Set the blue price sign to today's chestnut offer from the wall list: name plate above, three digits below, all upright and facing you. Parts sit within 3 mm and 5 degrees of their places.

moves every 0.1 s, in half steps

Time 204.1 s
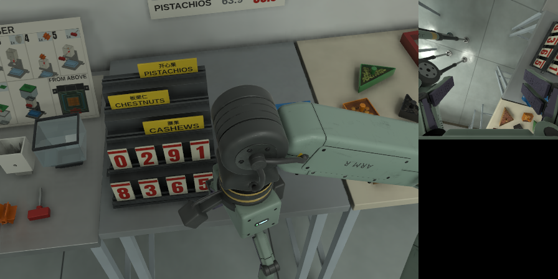C552 R507645319498600500460499592120e586629325

hold
B504499500
B513495500
B526489500
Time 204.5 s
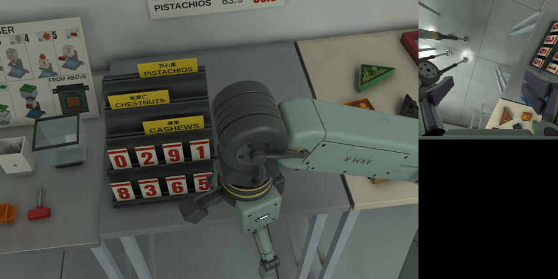C552 R508644322499600500460499592120e586629328

B539484500
B550480500
B555478500
B558477500
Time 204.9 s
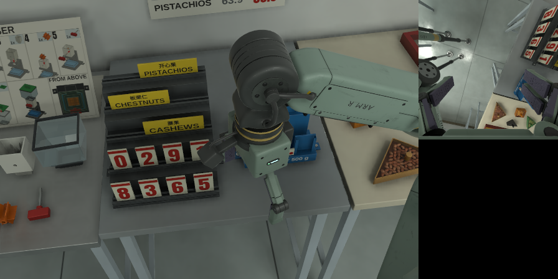C552 R513645344499600500460499592120e591629347

B559477500
B554479501
B547481501
B536485500
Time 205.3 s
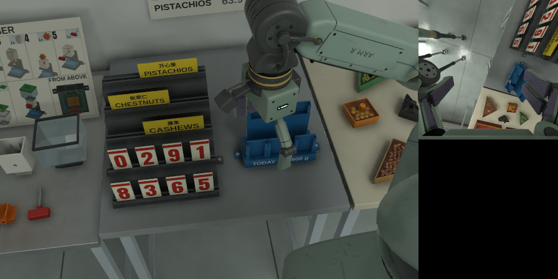C552 R520645369498600500460500592120e598629375

B524490500
B510496500
hold
hold
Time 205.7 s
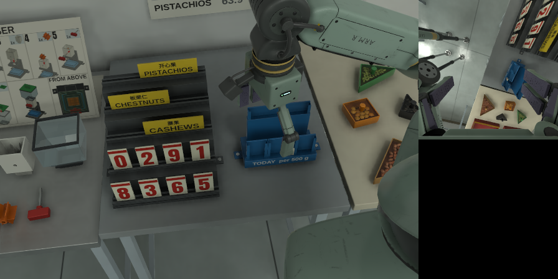C552 R520644371498600500460500592120e599629378

hold
hold
hold
hold
R490502510500502502460
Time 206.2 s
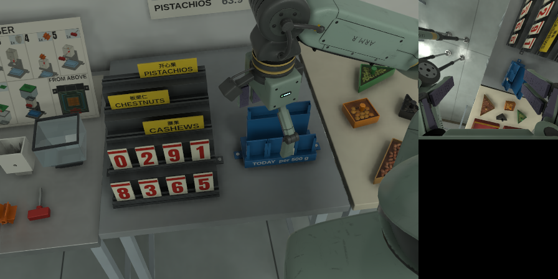C552 R520645371498600500460499592120e599629378

R477506525499504504460
R456512545499506506460
R437516562499506508460
R426518575498508510460
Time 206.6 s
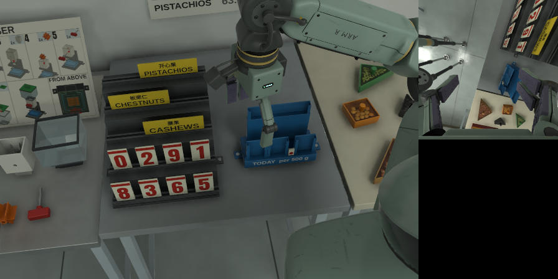C552 R512647379495600499464499593103e594629381

R419520581498510512460
R419522583498512514460
R416522585498512514460e441528538
R416524585500512514460e433540545
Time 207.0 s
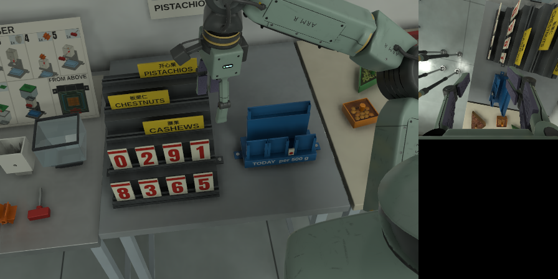C552 R495651396487599497471499596066e582633387

R417526583500510512460e435538537
R419526581500510512467
R417526583500510514500
R419526581500510514500
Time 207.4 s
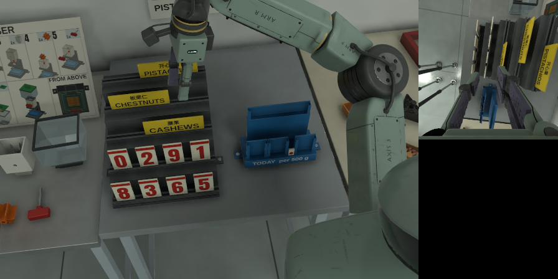C552 R478656413478598496478499598030e568639394

R419530581498512514500
R419534581498512514500
R421536580500512512500
R428540575500510512500
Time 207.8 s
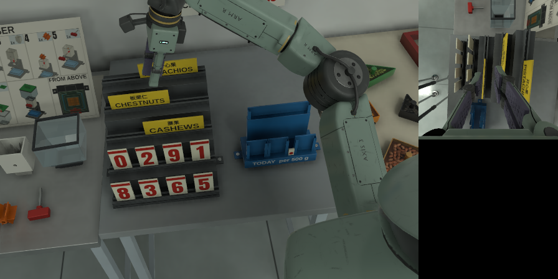C552 R462663430470595496486500599024e552644396

R434544566500510512500
R456542545501508508500
R476532524501504506500
R490516510501502504500
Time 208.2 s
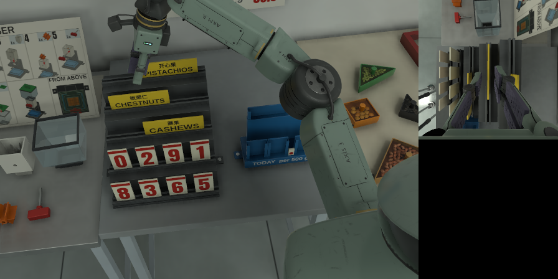C552 R452672440465593496491501600024e543650397

hold
hold
hold
hold
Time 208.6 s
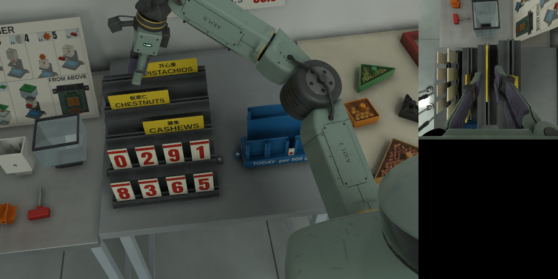C552 R451672440464593497491500600024e544650397

R500508500
R498520498
R496534497
R494544497
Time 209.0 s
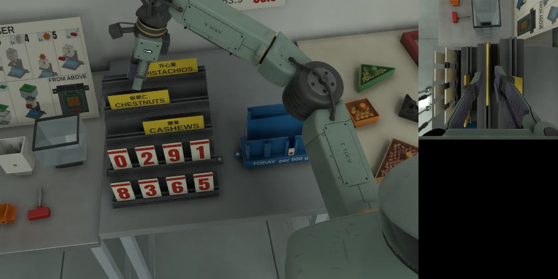C552 R451677440464593497491500600024e545652398

R496548497
R498548498
R500536500
R502522500500500500476
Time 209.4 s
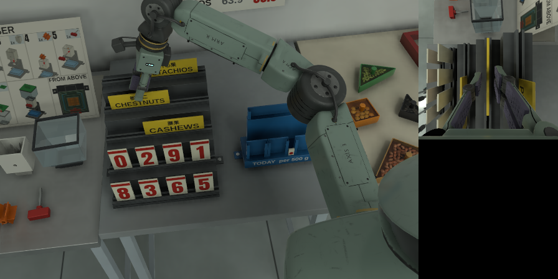C552 R450686440464593497492500600024e548656400

R500512500
R500508500
hold
hold
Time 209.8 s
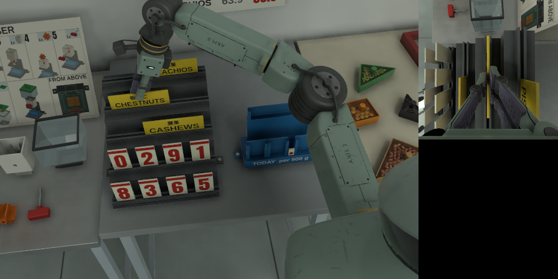C552 R451687440464593497492500600005e549657401

hold
hold
hold
R500484500
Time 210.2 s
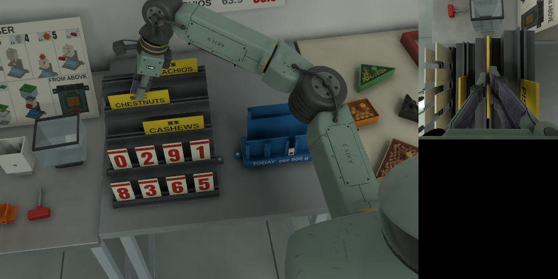C552 R451687440464593497492500600004e549657401

R502466500
R509440497
R525424496
R560434494
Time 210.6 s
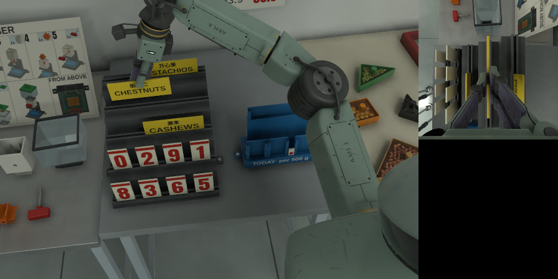C552 R454674439464593497491500600004e548652399

R593454492
R611478491
R617488490
R620496488
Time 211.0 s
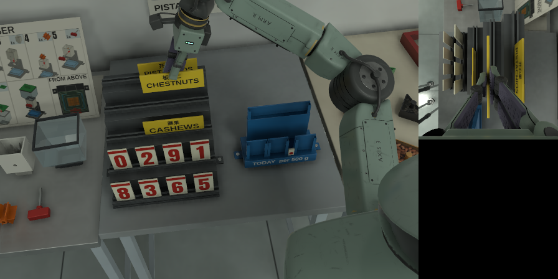C552 R477669437463593498492499600004e568650399

R618502488
R618506488
R618508488
R618510488
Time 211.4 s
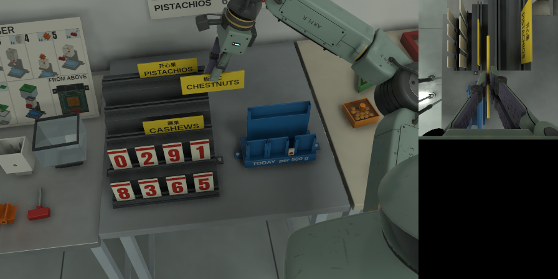C552 R501670435463593498492499600004e590652395

R620514488
R619516490
R614518489
R610522488
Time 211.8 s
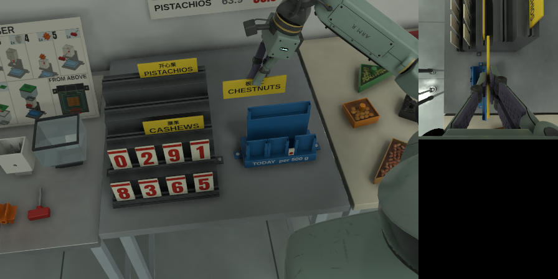C552 R525673432463593498492499600004e610658388

R597524490498498500500
R570524494
R543520495
R519512497
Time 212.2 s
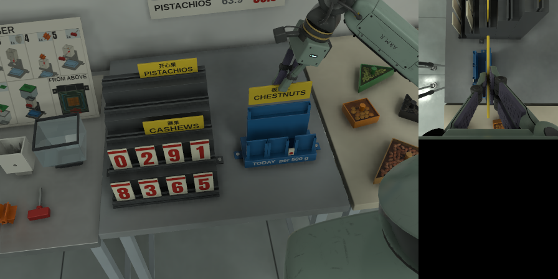C552 R538677431463593497491500600004e620663382

hold
hold
hold
R498510500500502500500
R496518499502502500500
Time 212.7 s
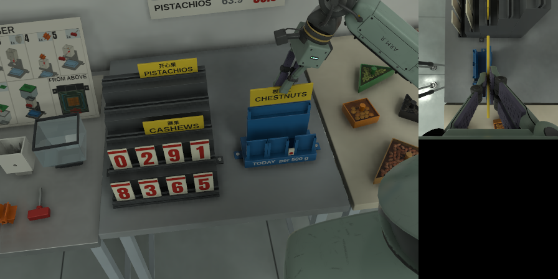C552 R538679431464593497492500600004e621664381

R498522500
R500518500
R500518502
R500520502
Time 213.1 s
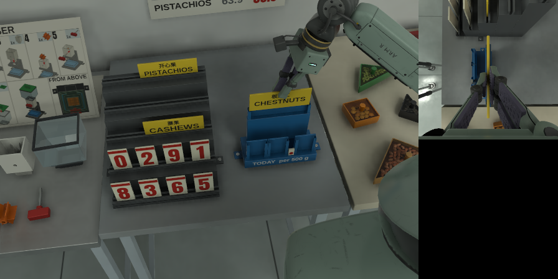C552 R538683431463593498492499600004e622666381

R500526502
R500530500
R500526500
R500518500
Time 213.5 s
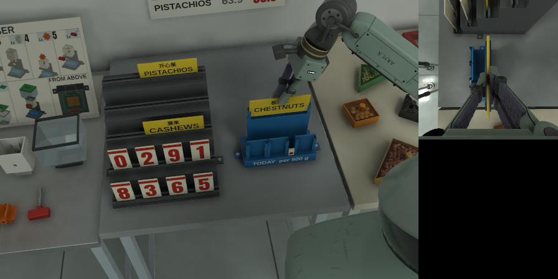C552 R538689431463593498492499600004e623669380

R500508500
hold
hold
R500500500500500500518
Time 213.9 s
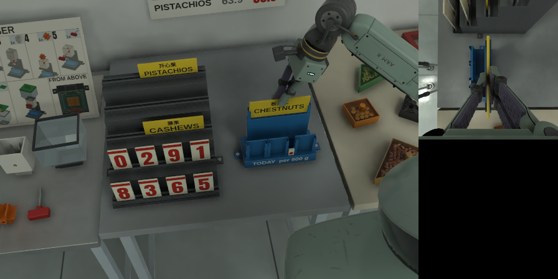C552 R538689431463593498492499600006e623670380

hold
hold
hold
hold
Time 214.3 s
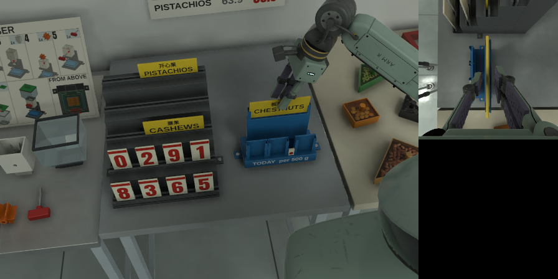C552 R538689431463593498492499600024e623670380

hold
hold
hold
R500488500
R500472500
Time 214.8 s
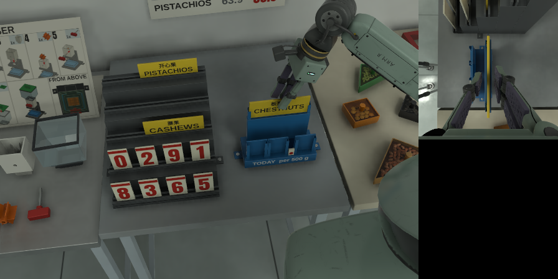C552 R538689431463593498492499600024e623670380

R500444500
R494426499
R469430491
R438450481
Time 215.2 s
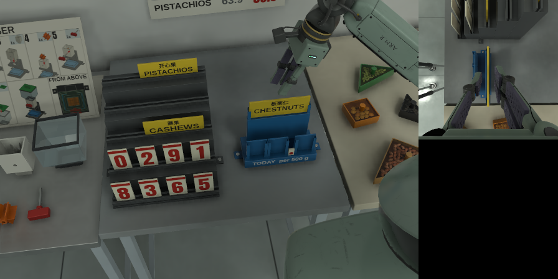C552 R536676431463593498492499600024e620662382

R413478477
R399498472500500502500
R396512470
R396516470
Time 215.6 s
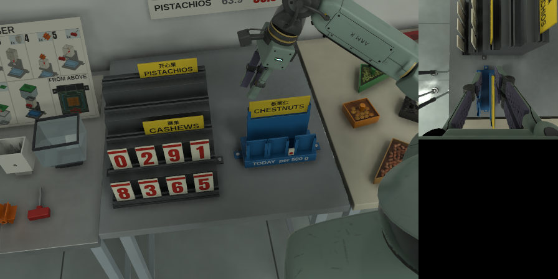C552 R516674425463593498492499600024e609657388

R398516470500500502500
R396518470499500504500
R399520472
R400522470
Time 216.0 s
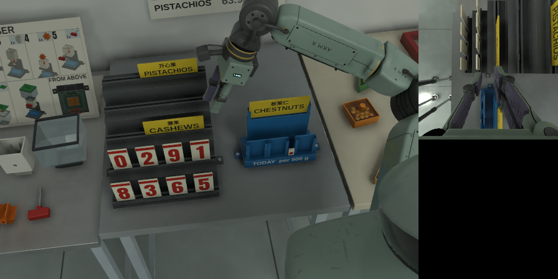C552 R492678418462593497492500600024e593655395

R400522470500500502500
R399524472
R399526472499500504500
R401528473
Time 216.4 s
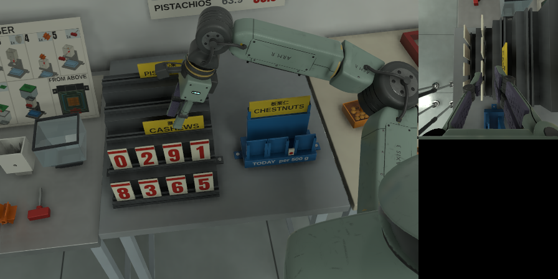C552 R473683413461592496492500600024e581654399

R411528474
R417530476502500502500
R442528484
R469522491
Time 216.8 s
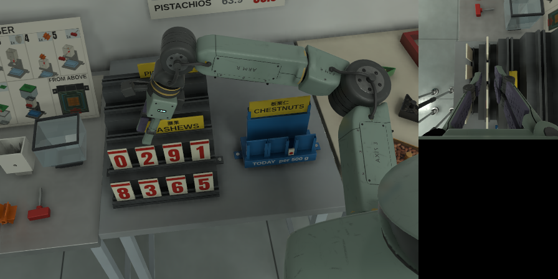C552 R457689407461592497491500600024e568654401

R490510498500500502500
R498504500
hold
hold
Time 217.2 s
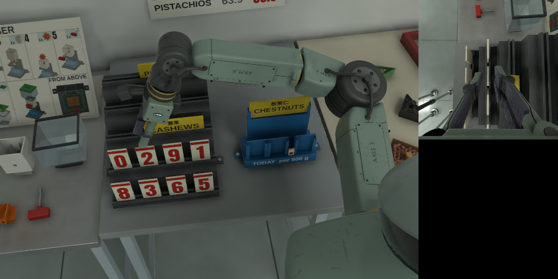C552 R455690407460592496492500600024e567655401

R500508500
R500520500
R500538500
R500546500
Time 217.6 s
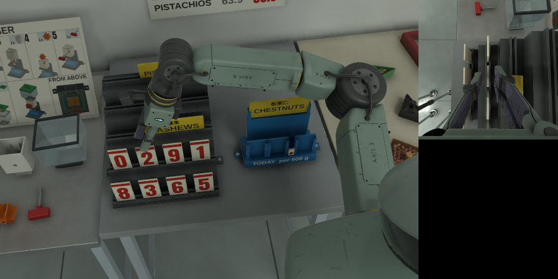C552 R455696407460592496491500600024e568657401

R500538500
R500522500500500502476
R500512500
R502508500500500500500
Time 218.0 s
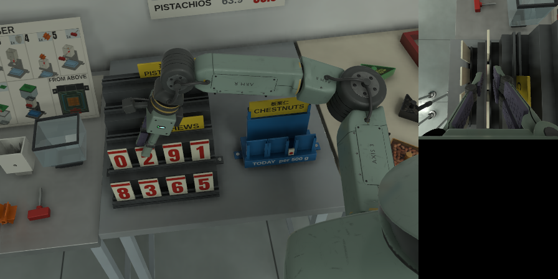C552 R455700407459591496491500600015e569660402

hold
R500502500
hold
hold
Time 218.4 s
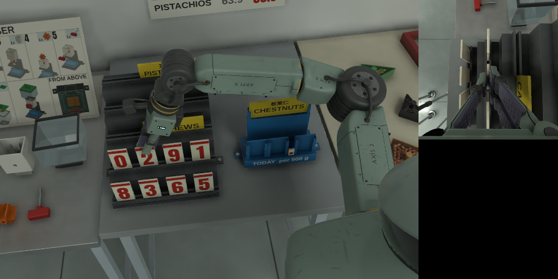C552 R455701407460591496491500600004e569660402

hold
hold
R500486500
R500468500
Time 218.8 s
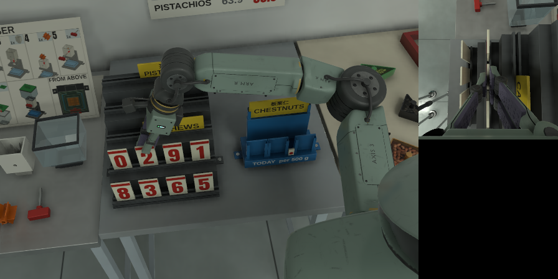C552 R455699407460591496491500600004e569660402

R500438500
R500414500
R502396500
R508392501
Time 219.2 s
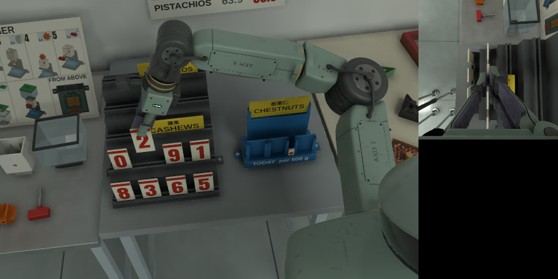C552 R456681407460591496491500600004e567652400

R522388504e496462485
R538398504e501486494
R565418509e529498497
R589448513e556500495
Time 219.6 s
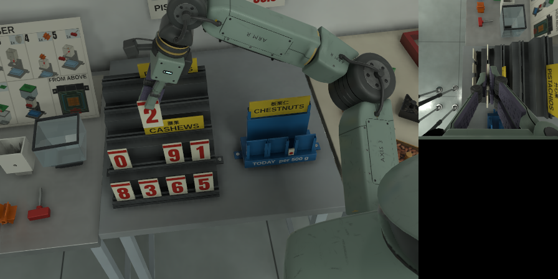C552 R466661409459591496491500600004e568648398

R603482516
R609508515
R611532515
R607546514e601532481
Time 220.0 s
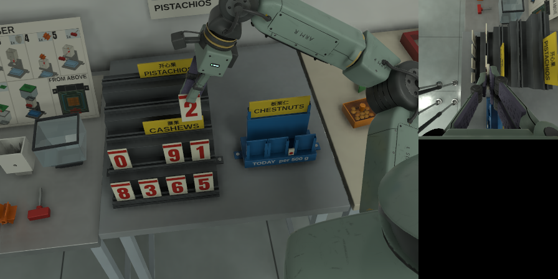C552 R488663412459591497492500600004e587652396

R601554513
R599560513
R595564514
R593568514
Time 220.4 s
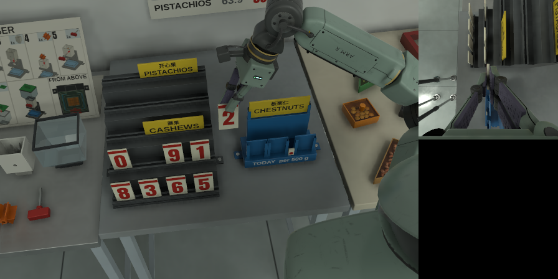C552 R509676415459591497491500600004e606662391

R585566511
R576560509
R556546508
R535530506
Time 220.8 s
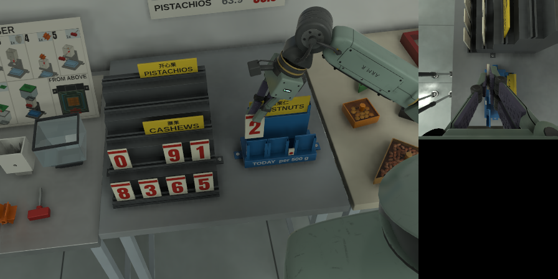C552 R522687417459591496491500600004e619673385

R516514503
R504504501500500498500
R500500500
hold
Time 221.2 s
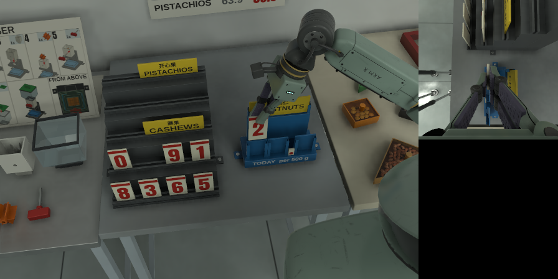C552 R524688417460592497491500600004e620674384

R500500500
R500508500
R498518500
R500522500
R500520500
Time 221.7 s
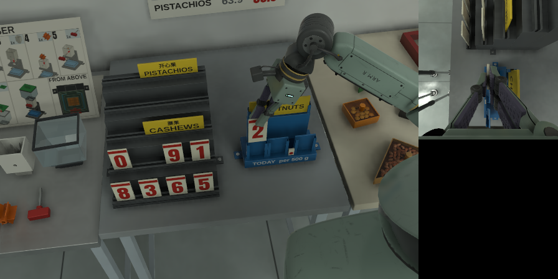C552 R524691417460592496491500600004e621675384

R500518500
R500522500
R500532500
R500542500
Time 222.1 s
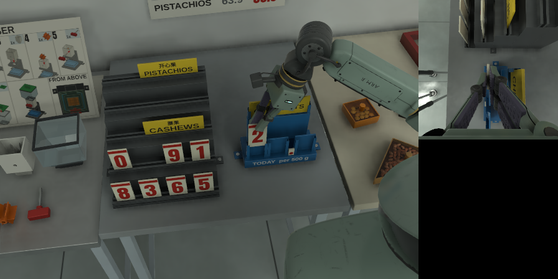C552 R523696417460592497491500600004e622678383

R500546502
R502544500
R502534500
R500522500
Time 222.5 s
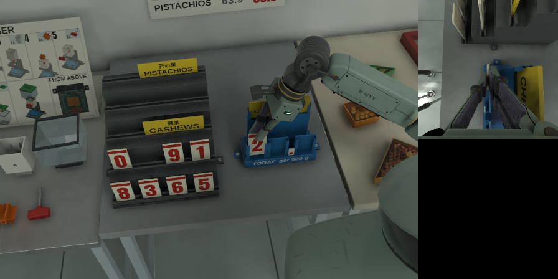C552 R524705417460591496491500600004e623684382

hold
R500504500
hold
hold
R500500500500500500518
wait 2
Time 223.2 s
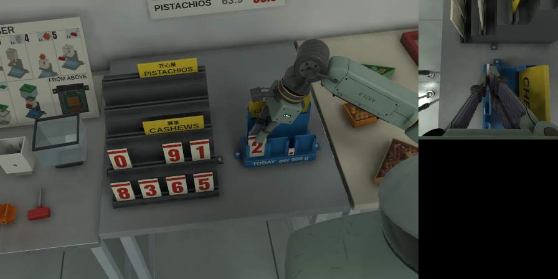C552 R524706417460591497491500600004e623684382

hold
hold
hold
hold
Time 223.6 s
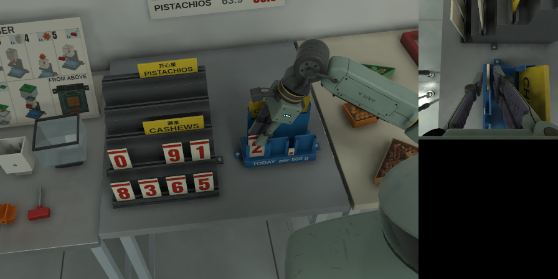C552 R524706417460591497491500600024e623684382

hold
hold
hold
hold
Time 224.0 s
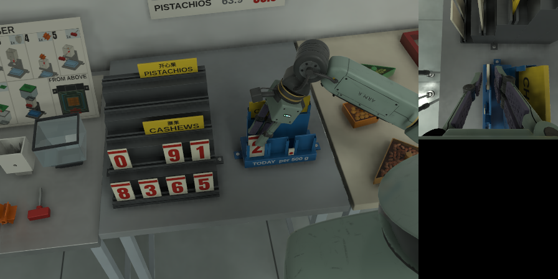C552 R524706417460591497491500600024e623684382

R500486500
R500468500
R500438500
R492416497
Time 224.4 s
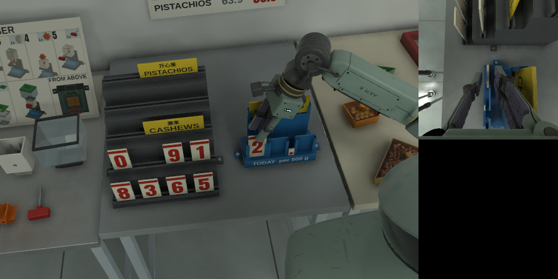C552 R524697417460591497491500600024e621677383

R464424484
R430450468
R408478458
R399496452
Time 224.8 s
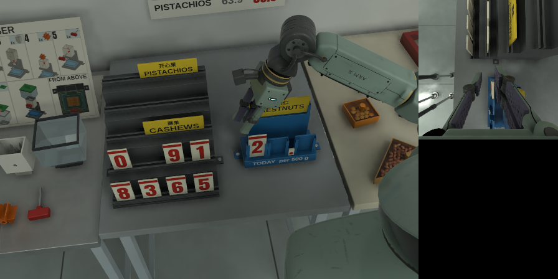C552 R511688411460592497491500600024e614670388

R399508450500500500500
R399514450
R397520450500500500500
R401528452
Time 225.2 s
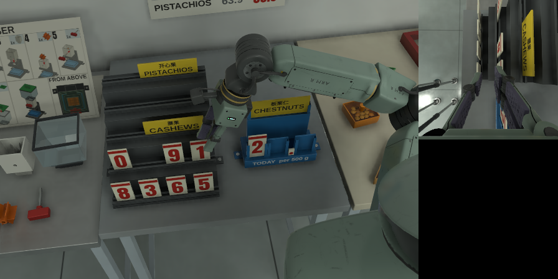C552 R490691401461592497491500600024e599665396

R408538456
R421544462e435506523
R450542475e455516517
R476534488e478516508
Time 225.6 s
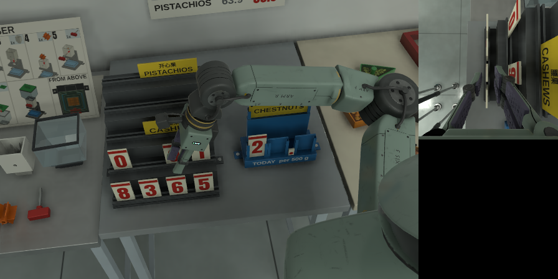C552 R474699393461592496491500600024e585665401

R492520497
hold
R500502500500500500500
hold
hold
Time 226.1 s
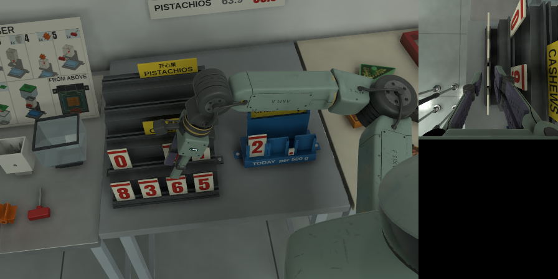C552 R473701392461592497491500600024e585666401

R502508502
R502520502
R500536500
R500546500
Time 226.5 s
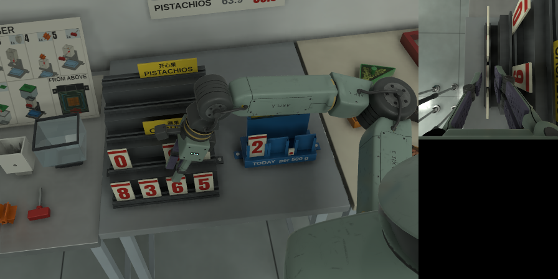C552 R473707393461592496491500600024e585668401

R500538500
R502524500500500500476
R500512500
R500508500
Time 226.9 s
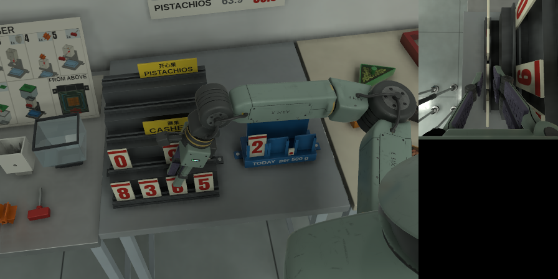C552 R473711393461592496491500600016e586671401

hold
hold
hold
hold
